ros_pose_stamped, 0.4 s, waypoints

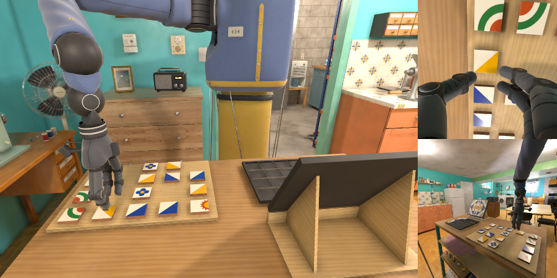R 780 -355 922, 0 1 -100, -97 -24 -1, 38, tips 0 -31 177, 15 29 178, -15 29 178. Camera 1231 0 1296, -91 -15 -39, -16 99 -2
pose: {position: {x: 0.7804, y: -0.3550, z: 0.9221}, orientation: {x: -0.789, y: 0.615, z: 0.001, w: 0.004}}
gripper: {position: 0.0375}
thumb: {thumb_x: 0.0000, thumb_y: -0.0308, thumb_z: 0.1765}
index: {index_x: 0.0152, index_y: 0.0293, index_z: 0.1781}
middle: {middle_x: -0.0152, middle_y: 0.0293, middle_z: 0.1780}

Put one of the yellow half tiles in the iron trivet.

pose: {position: {x: 0.7863, y: -0.3725, z: 0.9151}, orientation: {x: -0.788, y: 0.615, z: -0.003, w: 0.003}}
gripper: {position: 0.0372}
thumb: {thumb_x: 0.0000, thumb_y: -0.0309, thumb_z: 0.1765}
index: {index_x: 0.0152, index_y: 0.0287, index_z: 0.1780}
middle: {middle_x: -0.0152, middle_y: 0.0286, middle_z: 0.1779}
